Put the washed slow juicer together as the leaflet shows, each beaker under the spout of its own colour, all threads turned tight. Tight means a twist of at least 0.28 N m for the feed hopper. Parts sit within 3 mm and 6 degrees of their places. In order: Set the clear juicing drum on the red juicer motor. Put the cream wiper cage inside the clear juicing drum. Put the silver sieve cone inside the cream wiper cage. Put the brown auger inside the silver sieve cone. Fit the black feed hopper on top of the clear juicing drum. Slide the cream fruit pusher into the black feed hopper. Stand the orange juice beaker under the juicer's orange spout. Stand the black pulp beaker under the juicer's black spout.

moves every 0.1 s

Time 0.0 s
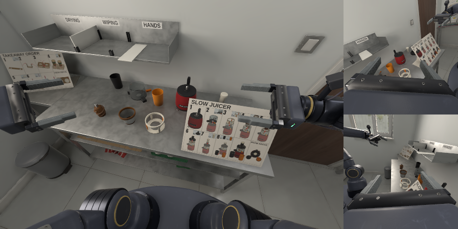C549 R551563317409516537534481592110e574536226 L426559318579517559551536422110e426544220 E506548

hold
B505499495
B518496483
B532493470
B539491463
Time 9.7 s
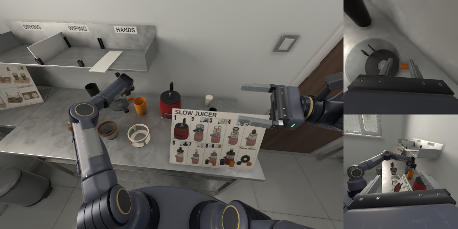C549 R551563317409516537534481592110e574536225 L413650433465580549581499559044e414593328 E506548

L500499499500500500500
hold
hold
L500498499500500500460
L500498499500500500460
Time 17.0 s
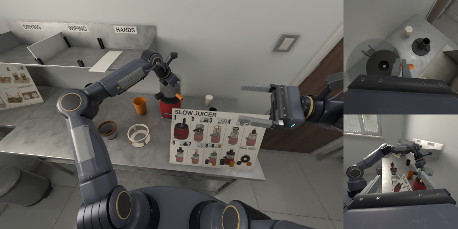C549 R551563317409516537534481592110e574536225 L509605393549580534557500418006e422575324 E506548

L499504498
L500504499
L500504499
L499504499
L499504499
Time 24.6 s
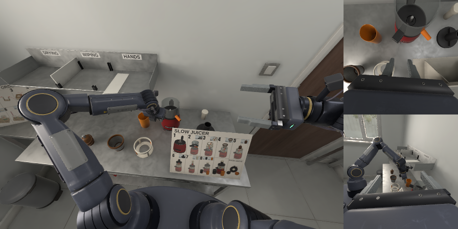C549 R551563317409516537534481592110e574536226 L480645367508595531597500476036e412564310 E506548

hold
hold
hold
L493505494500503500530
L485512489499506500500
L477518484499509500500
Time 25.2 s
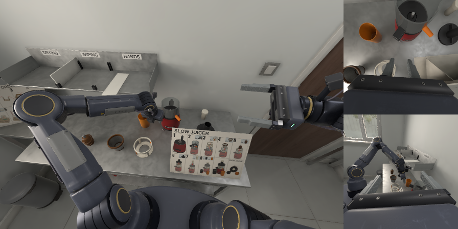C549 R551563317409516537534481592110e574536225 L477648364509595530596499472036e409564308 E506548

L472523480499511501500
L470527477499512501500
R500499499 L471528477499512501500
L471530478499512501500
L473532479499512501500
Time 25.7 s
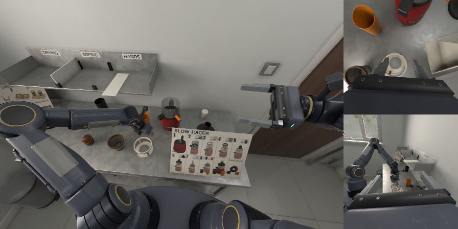C549 R551563317409516537534481592110e574536226 L461663353514596525587500451066e398567300 E506548

L475532480499512500500e479517490
L477530482499511500500e481518491
L483524487499507501500e487514495
L490517491500503501500e493509499
L495509495
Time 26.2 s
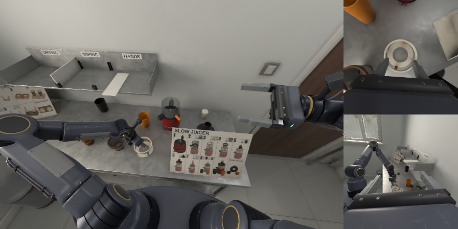C549 R551563317409516537534481592110e575536226 L451677345517596521578500438066e390574296 E506548

L498502498500500500500
hold
hold
hold
hold
L503508502
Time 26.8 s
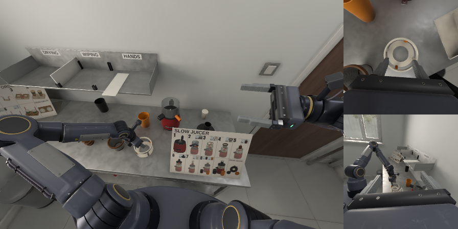C549 R551563317409516537534481592110e575536226 L450679345517596521578500438066e390575296 E506548

L506516504
L506519504
L504517503
L503515503
L502510502
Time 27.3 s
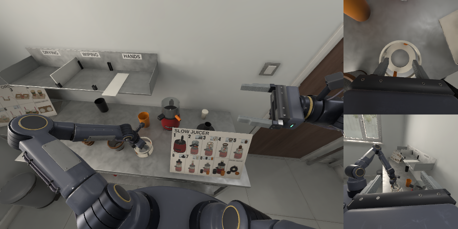C549 R551563317409516537534481592110e575536226 L453688348517596521578500438066e390583304 E506548

L501505500
hold
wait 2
L500500499500500500533
hold
hold
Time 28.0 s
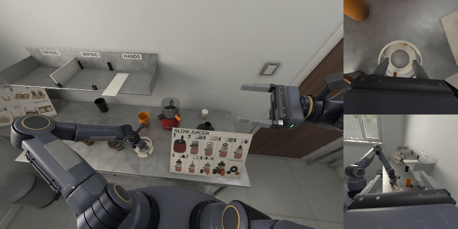C549 R551563317409516537534481592110e575536226 L453689348517596521578500437066e390584305 E506548

hold
hold
hold
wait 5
L500498500
L501489501
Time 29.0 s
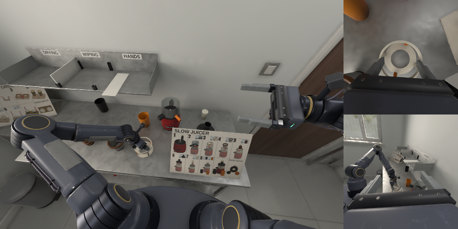C549 R551563317409516537534481592110e575536226 L453689348517596521578500438091e390584305 E506548

L503477503
L509465507e504481492
L514457511500499500500
L516454513500494500500
L518452513500490500500
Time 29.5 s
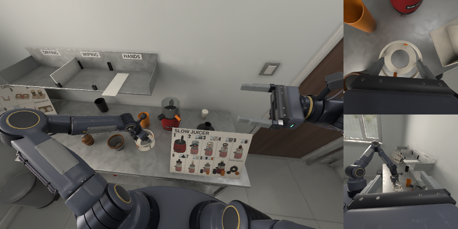C549 R551563317409516537534481592110e575536226 L458670353516596522581500441091e395573301 E506548

L520452512500488500500
L521453511500488500500
L522453512501487500500e518483501
L523453512501487500500
L525455514500488500500
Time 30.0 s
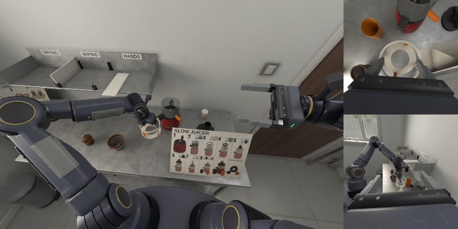C549 R551563317409516537534481592110e574536226 L470644360510596525592500462091e405561301 E506548

L527457517500488500500
L527462520500488500500
L529466525500488499500
L529474532501488500500
L528482538501487500500
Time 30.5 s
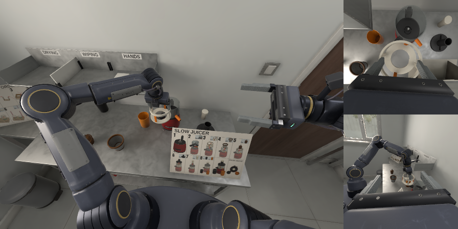C549 R551563317409516537534481592110e574536225 L486625373504596527599500484091e421560312 E506548

L524492542500488500500
L521499546500488500500
L517507547501488500500
L514512544501488500500
L508513534501491500500
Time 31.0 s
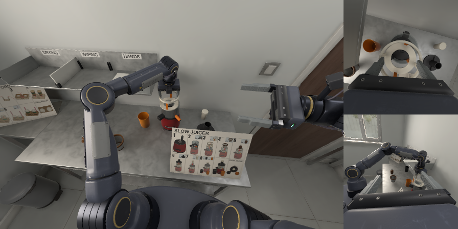C549 R551563317409516537534481592110e574536225 L497625398498596526600500508091e442571327 E506548

L504511524502494500500
L500506512502497500500
hold
hold
hold
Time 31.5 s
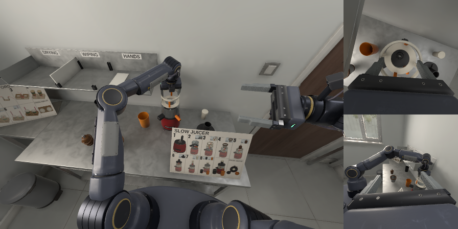C549 R551563317409516537534481592110e574536225 L498629404496596527599500514091e448575330 E506548

hold
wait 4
L499500499
L498502500
L498504500
L499504500
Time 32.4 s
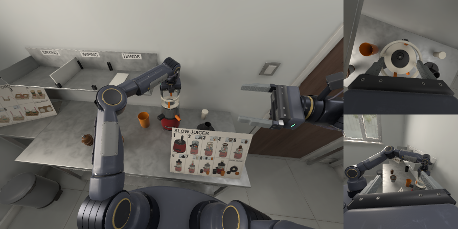C549 R551563317409516537534481592110e574536225 L498630405496596527599500513091e447575331 E506548

L500504499
L500504499
L499504499
L499504499
L499504499
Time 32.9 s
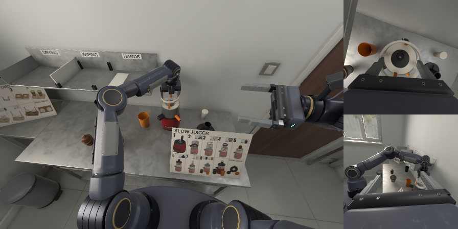C549 R551563317409516537534481592110e574536225 L498633405496596527599500513091e447576331 E506548

L499504499
hold
hold
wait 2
L500501499
L500508499
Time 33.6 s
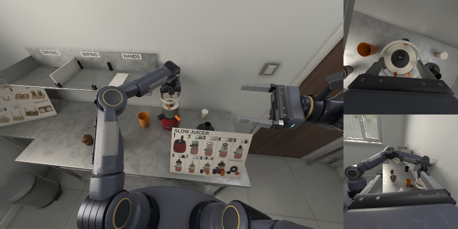C549 R551563317409516537534481592110e574536225 L498634405496596527599500513091e447577331 E506548

L499516499
L499520499
L500522498
L500522498
L499522499
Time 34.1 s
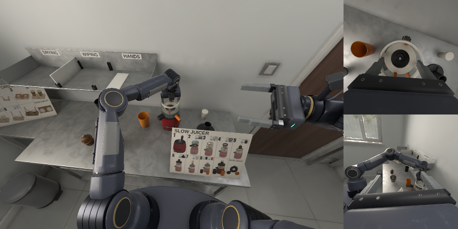C549 R551563317409516537534481592110e574536225 L498646405496596527599500513091e445581333 E506548

L499517499
L499513499
L499508499
L500506499
hold
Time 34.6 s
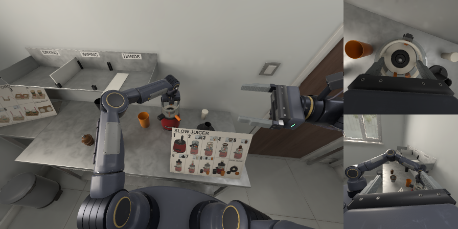C549 R551563317409516537534481592110e574536225 L498653405496596527599500513091e445583334 E506548

hold
L499499499
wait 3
L499499499500500500490
L499499499500500500490
L500499499500500500490
hold
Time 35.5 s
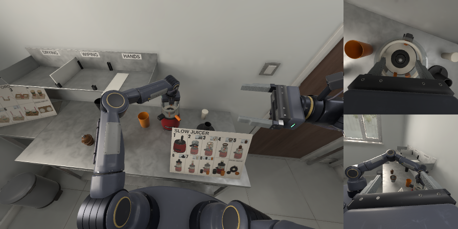C549 R551563317409516537534481592110e574536225 L498653405496596527599500513081e445584334 E506548

L500500498500500500491
hold
L499497499
L499489497
L500482494
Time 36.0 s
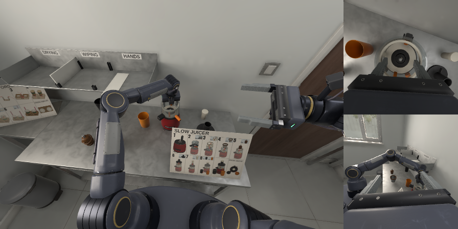C549 R551563317409516537534481592110e574536225 L498651404496596527599500514072e445583334 E506548

L501480493
L501482494
L500490497
L499497499
hold
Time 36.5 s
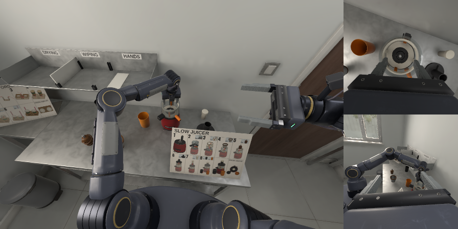C549 R551563317409516537534481592110e574536225 L498644402496596527599500513072e445579332 E506548

hold
L495496488500500500478e489496497
L490492477
L485488468500499500500
L483486461500498500500
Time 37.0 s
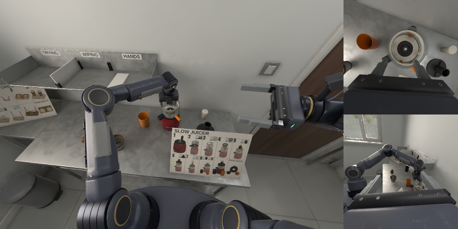C549 R551563317408516537534481592110e574536225 L494641392496596528599500514069e437574328 E506548

L480486458500497500500
L476488457500497500500
L471493458500497500500
L466498461500497500500
L461506467499497500500
